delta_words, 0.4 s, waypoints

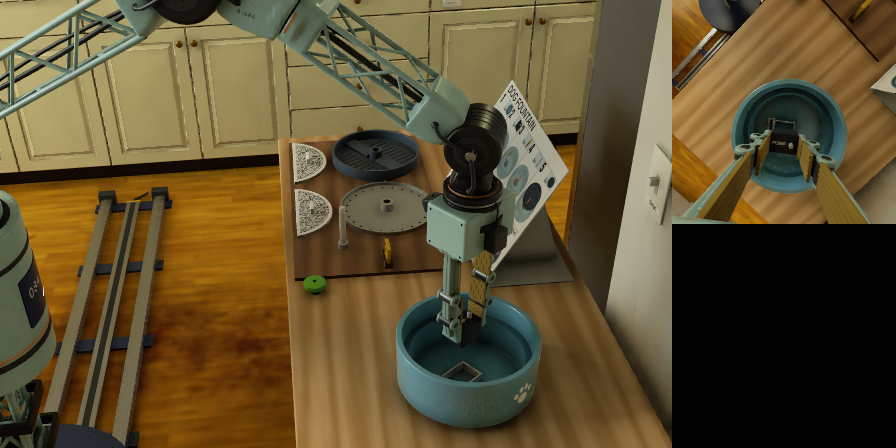R 185 929 1106, 0 100 0, 75 0 67, 49. Base. Camera 1079, -2 55 83, 100 3 0

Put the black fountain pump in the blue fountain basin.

R down 50 close 10 B500500500
